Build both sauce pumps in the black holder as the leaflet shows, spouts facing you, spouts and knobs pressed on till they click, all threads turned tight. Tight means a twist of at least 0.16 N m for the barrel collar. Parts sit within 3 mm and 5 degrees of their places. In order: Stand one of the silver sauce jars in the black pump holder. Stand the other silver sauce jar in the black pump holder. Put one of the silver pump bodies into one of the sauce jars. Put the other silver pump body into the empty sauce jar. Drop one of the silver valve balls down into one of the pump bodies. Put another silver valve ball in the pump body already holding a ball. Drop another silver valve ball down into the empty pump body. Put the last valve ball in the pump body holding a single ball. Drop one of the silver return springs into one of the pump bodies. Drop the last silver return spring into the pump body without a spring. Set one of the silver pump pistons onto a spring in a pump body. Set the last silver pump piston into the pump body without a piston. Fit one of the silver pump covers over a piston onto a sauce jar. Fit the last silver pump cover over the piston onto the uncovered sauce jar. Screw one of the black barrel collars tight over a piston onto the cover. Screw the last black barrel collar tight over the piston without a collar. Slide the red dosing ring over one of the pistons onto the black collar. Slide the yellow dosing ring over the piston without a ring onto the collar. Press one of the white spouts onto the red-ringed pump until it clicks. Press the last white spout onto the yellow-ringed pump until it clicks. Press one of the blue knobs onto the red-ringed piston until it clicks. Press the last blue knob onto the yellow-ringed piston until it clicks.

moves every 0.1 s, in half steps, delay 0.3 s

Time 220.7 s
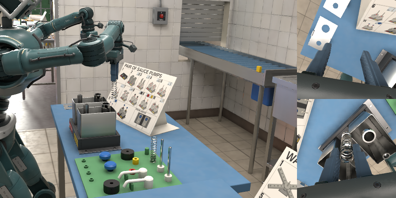C516 R465586623500600500482500402023e454544550 L429579720513599509557500418053e356552739

R452504551
R473518531
R489528513
R498520504
hold
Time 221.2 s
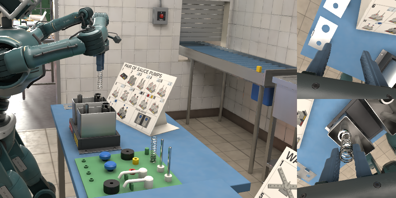C516 R448581641500600500482500402023e451540567 L429579720513599508557500418053e356552740

hold
R500512500
R500522500
R500522500
R500516500
